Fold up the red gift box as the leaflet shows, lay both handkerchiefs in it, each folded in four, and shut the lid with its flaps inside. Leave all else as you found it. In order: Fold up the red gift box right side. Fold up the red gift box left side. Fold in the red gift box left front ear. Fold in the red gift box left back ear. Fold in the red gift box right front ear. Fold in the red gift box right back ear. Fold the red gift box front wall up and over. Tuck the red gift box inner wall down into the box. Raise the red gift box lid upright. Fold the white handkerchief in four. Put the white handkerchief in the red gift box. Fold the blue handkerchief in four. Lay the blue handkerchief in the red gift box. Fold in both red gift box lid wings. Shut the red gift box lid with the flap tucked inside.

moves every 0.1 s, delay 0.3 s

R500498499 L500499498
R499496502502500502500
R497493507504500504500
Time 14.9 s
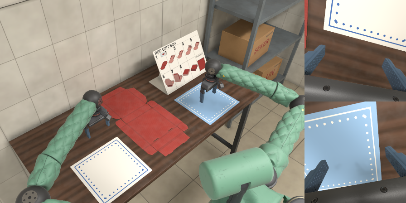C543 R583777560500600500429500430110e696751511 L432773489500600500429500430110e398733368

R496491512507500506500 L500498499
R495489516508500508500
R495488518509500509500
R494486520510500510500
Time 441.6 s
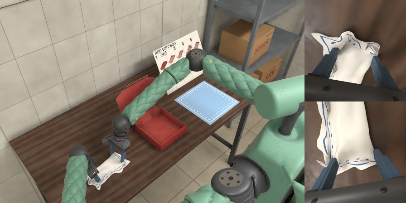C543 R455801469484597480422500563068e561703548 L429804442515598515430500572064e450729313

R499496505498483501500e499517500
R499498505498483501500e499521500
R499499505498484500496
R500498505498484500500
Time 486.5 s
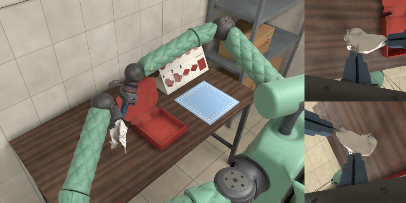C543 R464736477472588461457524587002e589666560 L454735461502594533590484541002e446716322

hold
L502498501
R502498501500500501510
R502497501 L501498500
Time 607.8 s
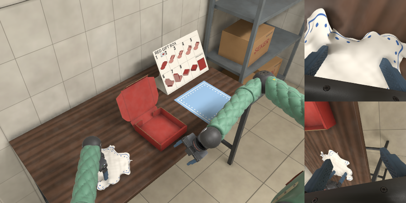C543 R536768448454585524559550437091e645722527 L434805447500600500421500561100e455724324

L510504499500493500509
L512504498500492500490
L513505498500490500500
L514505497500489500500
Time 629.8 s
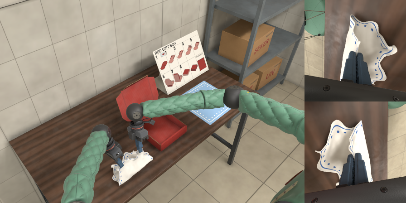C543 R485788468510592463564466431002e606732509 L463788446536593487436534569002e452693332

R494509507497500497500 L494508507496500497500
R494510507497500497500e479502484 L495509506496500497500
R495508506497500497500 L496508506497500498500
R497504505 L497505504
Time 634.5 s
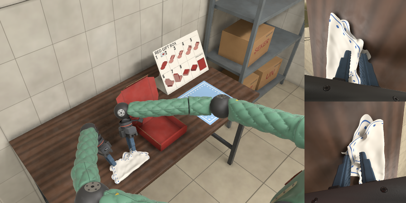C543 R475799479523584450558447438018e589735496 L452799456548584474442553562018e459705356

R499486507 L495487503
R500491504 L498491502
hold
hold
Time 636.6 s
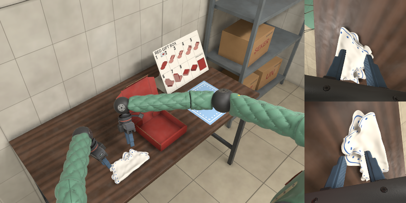C543 R473791481517589457544454423036e591729500 L447786445539592497431532565036e452695327

R501497496506508498504 L512498488510497507504
R501498496506509498500 L514498489510498508500
R501498496506509499503 L514498488510499508500
R501498495506508499500e494503495 L515498487510499509500e502500477
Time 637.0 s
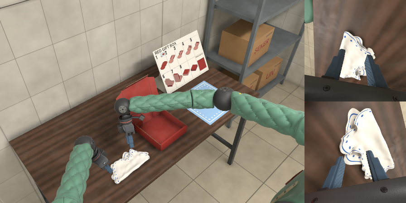C543 R473790479514592463534460415042e593727501 L449784438532594513426516565039e451693311

R501497496506508499504e492498496 L515499487510498509504e502500478
R501498495506509499500 L516499487510498509500e503503477
R501498496506509499503 L516498488510499508500e503504480
R501499495506509498500 L517499488511499509500
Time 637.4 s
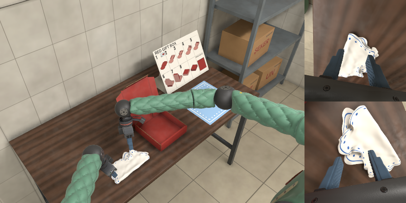C543 R473790477512594469523467408049e593726502 L455784433520594527423498564043e452692298

R501500496506509498503 L517500487511499509504
R501497496504510499500 L516497488510499509500
R501499495504511500503 L517498488510499509500
R501500495503511500500 L518499489511498509500
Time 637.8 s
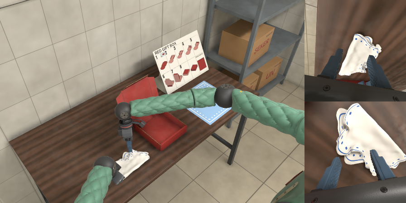C543 R472790475510597476510475404056e593725503 L461785428507591541424479561047e453692286

R500499495503510500503 L517499489511498509503
R500499495503510500500 L516499489511499509500
R500500495503510500503 L515499490510499509500
R500501495503511500500 L516499490510499510500
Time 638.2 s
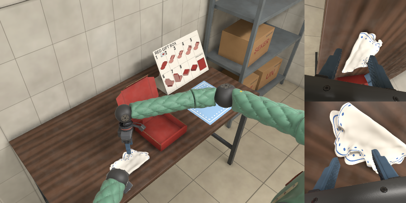C543 R472790473508598481495481402062e593724503 L467784423495584554426460555051e456695275

R500500496503511500503e493498495 L515499491510499510500
R500500496503510500500e492499494 L515500492510499510500
R500500496503510500503 L516501493509499511503
R501502495503510499500 L517504493508499512500
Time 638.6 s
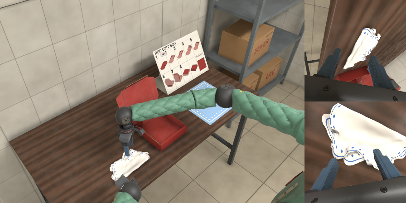C543 R472791471506599484480485403068e594725503 L473784419483574565432444546054e459702266

R501501496503510500503 L517506494507499512500
R501501496503510500500 L518508494507499512500
R501502496503510500500 L519509495508499512500e502522503
R500502495503510500500 L518510496508499511500e502522506
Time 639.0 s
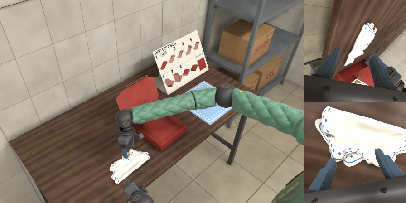C543 R471792470504599488466490407074e593724503 L479785416472561574441428537057e462709261

R500502495503509500505 L517510497507500511500e502522508
R501502496503509500500 L517511498507500511500
R501502496503509500500 L516512500507499511500
R501502496503509500500 L513511501507499511500
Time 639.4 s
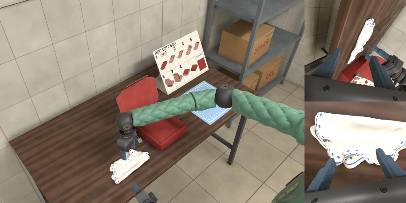C543 R471793468503600492453494412077e593725502 L486790414462548579453416528057e464718261

R501502496503509500503 L511510502507499511500
R501504496503509500500e493502493 L508510502507499511500
R501506496502508501500e492503493 L507510504507500511500
R501509496502508502500 L506509505506500510500
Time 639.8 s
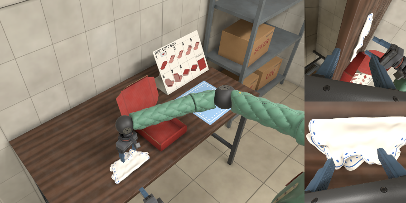C543 R471794466502600496442498419082e592725501 L492795413455534583467408519057e465728265

R501511497502507502500 L505510504506500510500
R501507498501505501500 L505509504506500510500
L504509504505500510500
L504509504505500510500e502515515
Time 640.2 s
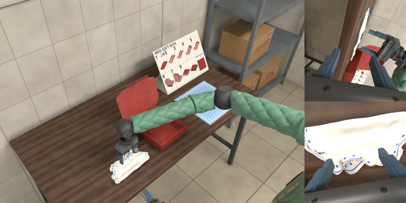C543 R471798465501600499432500427085e591726501 L495800415450518585481402510057e467737269

L504509504505500509500
L503505503503500506500
L501501501
hold
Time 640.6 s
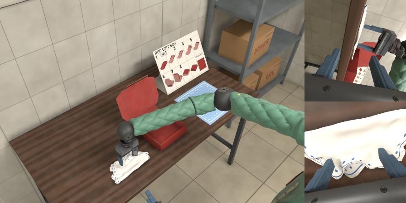C543 R470800464500600500429500430085e591727500 L496804417449505586495400503057e468744273

hold
hold
hold
L500499500
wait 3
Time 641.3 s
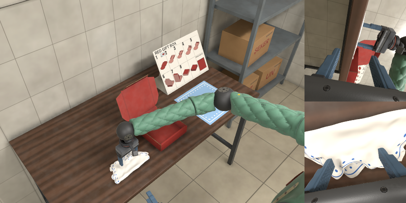C543 R470800464500600500429500430085e591727500 L496806417449500586500400500057e468746275

R502502499
R502506499
R502508499
R501507500
R502506500
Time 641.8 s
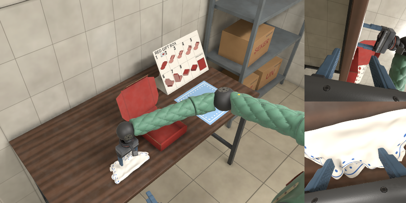C543 R471800464500600500429500430085e591727500 L496806417449500586500400500057e468746275

R502505500
R502504500
R501503500
hold
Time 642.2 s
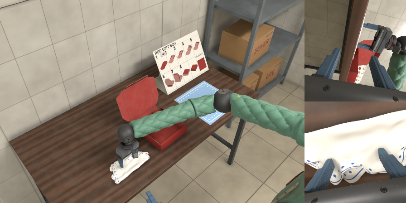C543 R471804464500600500429500430085e591730500 L496806417449500586500400500057e468746275

hold
hold
R502502499500497500500
R502502498500495500500
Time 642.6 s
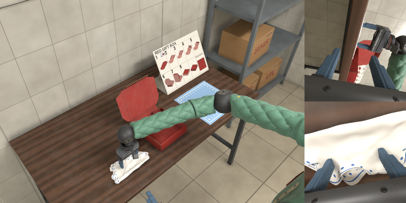C543 R471805464500600500429500430085e591730499 L496806417449500586500400500057e468746275

R502502497500493500500
R503502496500491500500
R503502495500490500500
R503502495500490500500
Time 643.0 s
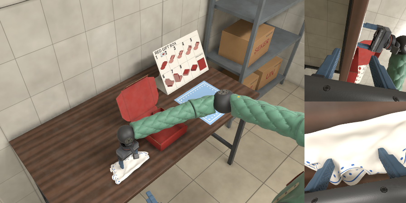C543 R471805464500600500432500427085e591730499 L496806417449500586500400500057e468746275

R503502495500488500500e495500496
R503502495500487500500e494499496
R503502494500486500500
R503502494499487500500
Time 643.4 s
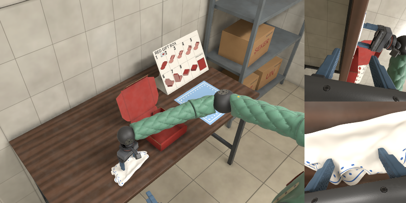C543 R471805462500600500443500418085e591730499 L496806417449500586500400500057e468746275

R503502496499491500500
hold
R501502499500499500500
hold
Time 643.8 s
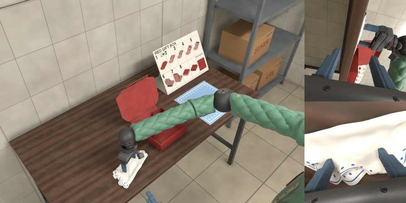C543 R472805460500600500458500409085e591728499 L496806417449500586500400500057e468746275

hold
R502502500
hold
R502502498500495500500
R503502496500489500500
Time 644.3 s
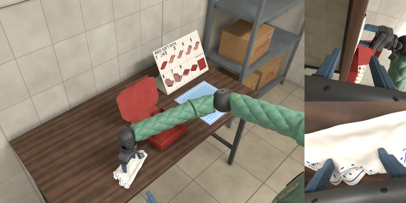C543 R472805460500600500460500408085e590728499 L496806417449500586500400500057e468746275

R503502494500485500500
R503502493500483500500
R503502492500482500500
R504502492500482500500e493499495
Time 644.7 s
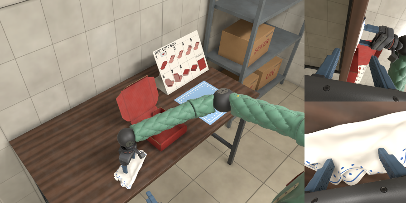C543 R472805459500600500469500405085e590728499 L496806417449500586500400500057e468746275

R504502492500482500500
R503502492500482500500
R503502492500481500500
R503502493500481500500
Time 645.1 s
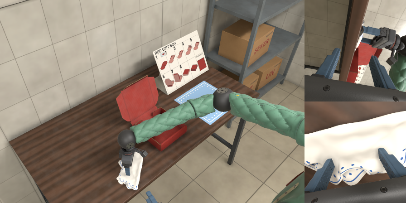C543 R472805456500600500493500400085e590727499 L496806417449500586500400500057e468746275

R504502493500481500500
R504502492500480500500
R504502492500480500500e493498495
R503502492500481500500
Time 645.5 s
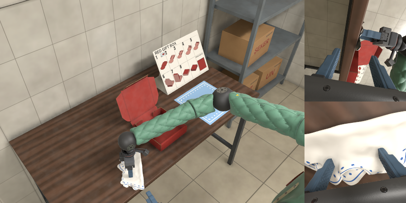C543 R473805453499600500518500402085e589726499 L496806417449500586500400500057e468746275

R503502492500481500500
R504502491500481500500
R504502492500481500500
R503502492500482500500
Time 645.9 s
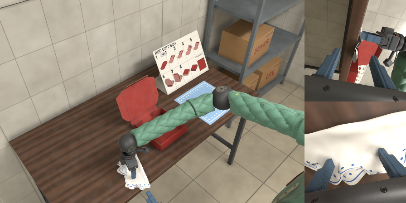C543 R473805450499600500544500410085e588724499 L496806417449500586500400500057e468746275

R503502492500482500500
R503502492500483500500
R503502493500483500500
R503502493500483500500e494500495
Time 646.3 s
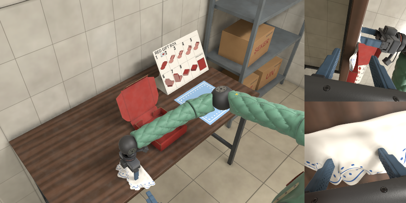C543 R474805447500600500566500425085e588724499 L496806417449500586500400500057e468746275

R504502493500484500500
R504502494500485500500
R503502495500490500500
R503502495
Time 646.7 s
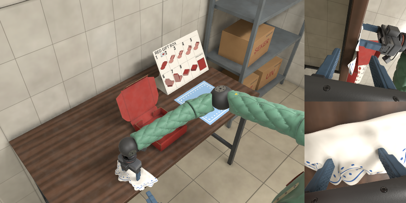C543 R474805445500600500581500442085e587723498 L496806417449500586500400500057e468746275

R503502495
R503502495
R503502495
R503502495
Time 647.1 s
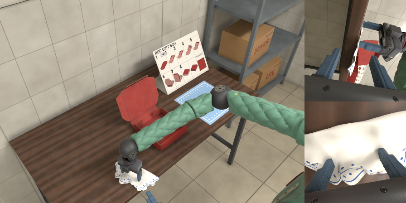C543 R475805443500600500587500451085e586722498 L496806417449500586500400500057e468746275

R503502496
R503502497
R502502497
R502502498
